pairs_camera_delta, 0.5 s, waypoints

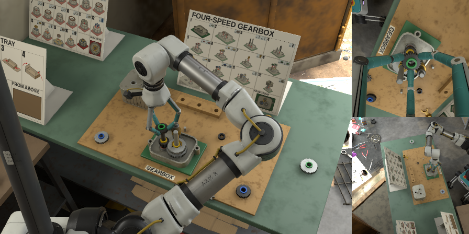R -47 36 1296, 7 64 77, 45 -71 54, 33, tips 0 -20 198, 21 13 199, -20 12 199. Base. Camera 1157, -7 -64 -77

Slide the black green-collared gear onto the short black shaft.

position x=+2 y=+16 z=+14 grip=-15 thumb thumb_x=+0 thumb_y=+16 thumb_z=-5 index index_x=-24 index_y=-14 index_z=-9 middle middle_x=+24 middle_y=-14 middle_z=-9 | base forward=+0 left=+0 turn_left=+0.0
